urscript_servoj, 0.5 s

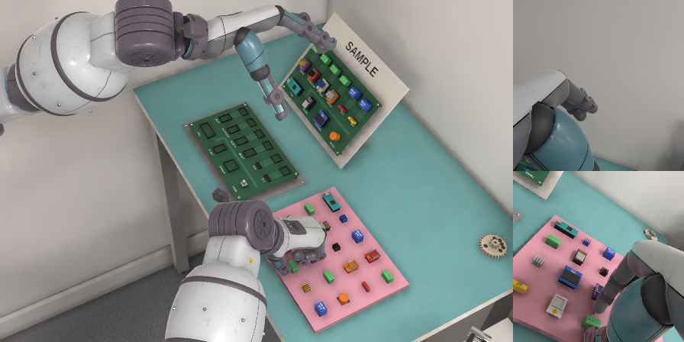R joints 20 38 -20 104 11 -78 53, 649 -379 854, 1 -1 -100, 88 -48 1, 9, tips 21 37 153, 23 79 155, 8 55 93. L joints 62 -1 -50 97 15 -70 83, 709 -326 1266, 21 -72 -66, -97 -10 -21, 119, tips 21 14 152, 30 -130 154, 6 -130 154. Torso joints 569. Base. Camera 35 -747 1988, 51 38 -77, 60 -80 0
servoj([0.3526, 0.6675, -0.3431, 1.8077, 0.1963, -1.3642, 0.9242]) # right
rq_move(236) # right
set_thumb([0.021, 0.037, 0.153]) # right
set_index([0.023, 0.079, 0.155]) # right
set_middle([0.008, 0.055, 0.093]) # right
servoj([1.0756, -0.0221, -0.8664, 1.6930, 0.2584, -1.2241, 1.4419]) # left
rq_move(0) # left
set_thumb([0.021, 0.014, 0.152]) # left
set_index([0.030, -0.130, 0.154]) # left
set_middle([0.006, -0.130, 0.154]) # left
set_torso([0.569])
set_base([0.000, 0.000, 0.0000])

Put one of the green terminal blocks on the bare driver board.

servoj([0.3496, 0.6616, -0.3461, 1.7953, 0.1877, -1.3500, 0.9261]) # right
set_thumb([0.022, 0.037, 0.153]) # right
set_middle([0.008, 0.054, 0.094]) # right
servoj([1.0771, -0.0231, -0.8662, 1.6898, 0.2590, -1.2227, 1.4410]) # left
set_thumb([0.021, 0.013, 0.152]) # left
set_base([0.000, 0.000, -0.0002])
